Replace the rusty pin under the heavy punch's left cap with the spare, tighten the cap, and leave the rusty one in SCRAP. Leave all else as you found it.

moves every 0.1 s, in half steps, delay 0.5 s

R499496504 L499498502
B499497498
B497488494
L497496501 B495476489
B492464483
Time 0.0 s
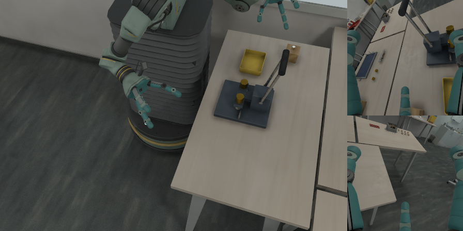C555 R477713407566521428425512435142t500418647i571541647m429541647e476642451 L594717519504530405400502496142t500582647i571459647m429459647e571759606

L491496490 B489454478
B487445473
R494500498 B486440471
B485437469
B484437469
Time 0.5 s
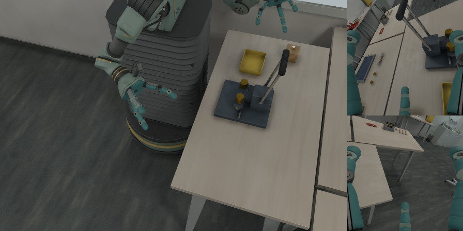C555 R471712403564521426423511437142t500418647i571541647m429541647e472642447 L590718513502530405400502498142t500582647i571459647m429459647e569759601

B485438470
B487443472
B489450475
B490460480
B493470486
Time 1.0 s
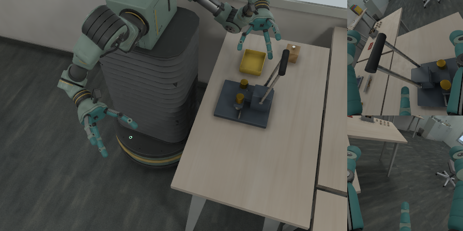C555 R438713377557521420418512445142t500418647i571541647m429541647e446642424 L567718474493530405400502508142t500582647i571459647m429459647e557759567

B496482492
hold
hold
hold
hold
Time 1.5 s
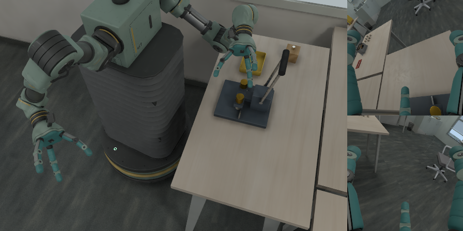C555 R407713358550522416413512452142t500418647i571541647m429541647e418641403 L545718443485531406401502517142t500582647i571459647m429459647e542759536

hold
hold
hold
hold
hold
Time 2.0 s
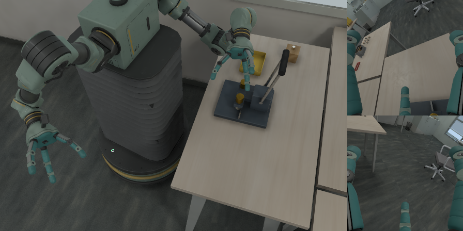C555 R405712357549521415413511453142t500418647i571541647m429541647e413641400 L543718442484530406402502517142t500582647i571459647m429459647e539759531

hold
hold
hold
hold
hold
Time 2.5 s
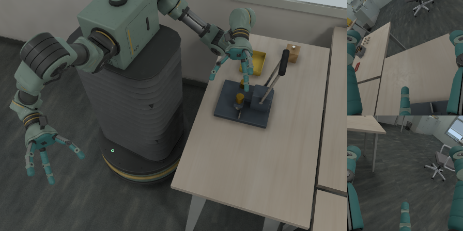C555 R404713356549521415413512453142t500418647i571541647m429541647e413642400 L542717441484530406402502518142t500582647i571459647m429459647e539759530

R498498506500500504500
R498498506500498506500
R495500507500496511500
R493502506501496515500e522508491
R491502507501496520500e530510490
R492504510502494522500e535514487
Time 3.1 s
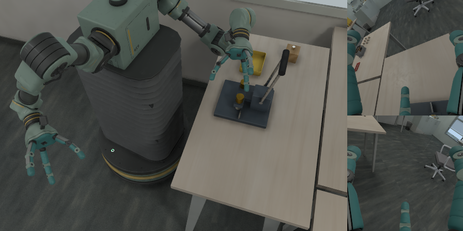C555 R404713356549521415413512453142t500418647i571541647m429541647e413642400 L542718441484530406402502517142t500582647i571459647m429459647e539759530

R491504512501492526500e537514488
R489504513502492529500e539516487
R486504514503490533500e544518486
R485506516504488536500e549520484
R485506518506486541500e551524485
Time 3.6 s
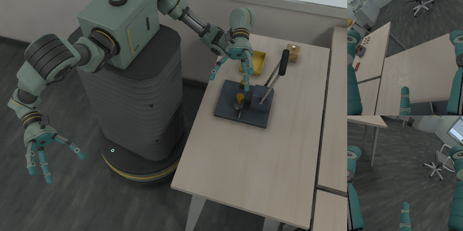C555 R403714357548527417413503451142t500418647i571541647m429541647e416642399 L542717441484530406402502517142t500582647i571459647m429459647e539759530

R485506518507486543500e555528484
R482504519508484548500e559530484
R481504521507482550500e562536483
R481502523510480553500e564542483
R480500525512478554500e568548483
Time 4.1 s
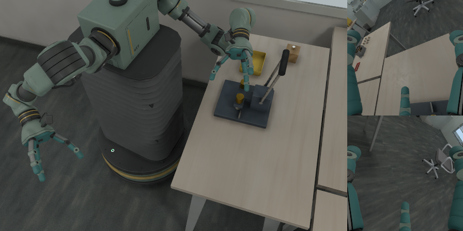C555 R401716359547538420417488445142t500418647i571541647m429541647e423645397 L542718441484530406402502517142t500582647i571459647m429459647e539759530

R481496527515476557500e570552484
R481494529516474559500e570558484
R482492532517474562500e572564484
R484490532519472563500e572572484
R485486533523470564500e573580487
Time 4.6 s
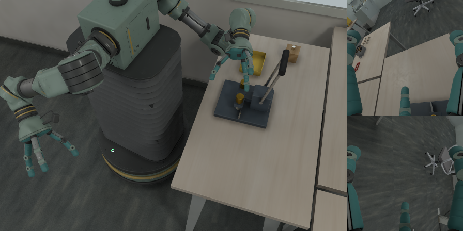C555 R397718364539559429435463434142t500418647i571541647m429541647e434651394 L542718441484530406402502517142t500582647i571459647m429459647e539759530

R487482534527468566500e571588488
R490478537530468567500e569594492
R493472536532468568500e567600493
R497466537535466571500e562608495
R499456538536466574500e555614497
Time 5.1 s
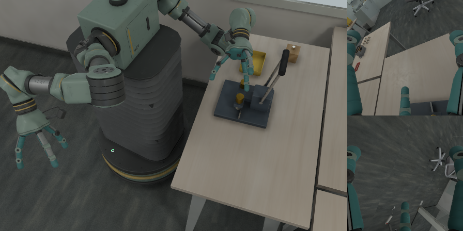C555 R393718370520580444469451419142t500418647i571541647m429541647e447662390 L542718441484530406402502517142t500582647i571459647m429459647e539759530

R503444537539464577500e548620499
R507430537540462581500e535626498
R515416533540462586500e522622500
R525406531537460584500e502612494
R535402526535462582500e495598496
